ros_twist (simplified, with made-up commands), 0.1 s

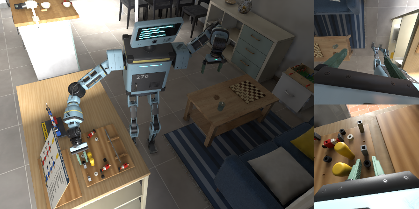R 563 -543 28, 70 18 -69, 25 -97 1, 32. L 334 367 513, 0 0 -100, 0 -100 0, 110. Base. Camera 1423 -359 1403, -67 23 -71, 25 97 8

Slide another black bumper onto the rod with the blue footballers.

right_twist: {linear: {x: -0.002, y: 0.000, z: -0.004}, angular: {x: 0.00, y: 0.00, z: 0.00}}
right_gripper: {position: 0.032}
left_twist: {linear: {x: 0.000, y: 0.000, z: 0.000}, angular: {x: 0.00, y: 0.00, z: 0.00}}
left_gripper: {position: 0.110}
cmd_vel: {linear: {x: 0.000, y: 0.000}, angular: {z: 0.00}}
